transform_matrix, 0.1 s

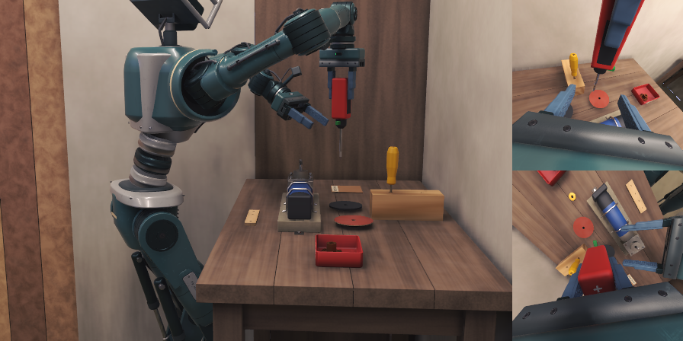R 409 -279 339, 1 0 -100, -58 82 0, 42. L 370 -216 262, 45 -74 -50, -86 -51 0, 78. Base. Camera -504 -1701 448, 42 89 -18, 91 -42 0
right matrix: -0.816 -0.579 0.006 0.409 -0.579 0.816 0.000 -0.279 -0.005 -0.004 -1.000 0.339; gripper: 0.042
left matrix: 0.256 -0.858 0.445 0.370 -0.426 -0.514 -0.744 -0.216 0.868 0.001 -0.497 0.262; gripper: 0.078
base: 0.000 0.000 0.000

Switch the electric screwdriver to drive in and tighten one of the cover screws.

right matrix: -0.852 -0.524 0.005 0.404 -0.524 0.852 0.005 -0.276 -0.007 0.002 -1.000 0.302; gripper: 0.032
left matrix: 0.258 -0.857 0.447 0.370 -0.428 -0.516 -0.742 -0.216 0.866 0.001 -0.499 0.262
